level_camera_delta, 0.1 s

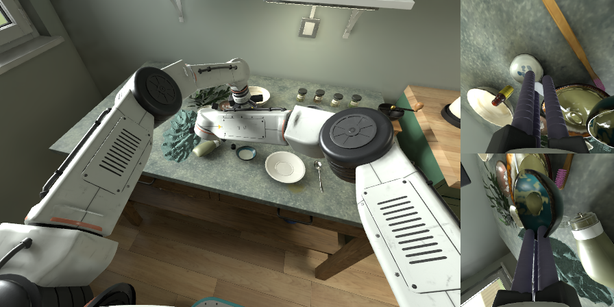R -82 584 655, -9 68 73, 72 55 -42, 9. L 82 605 723, 26 96 13, -58 26 -77, 18. Camera 650, 0 76 65, 100 0 0

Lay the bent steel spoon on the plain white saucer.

R501499503500500500496 L501460500501500508496
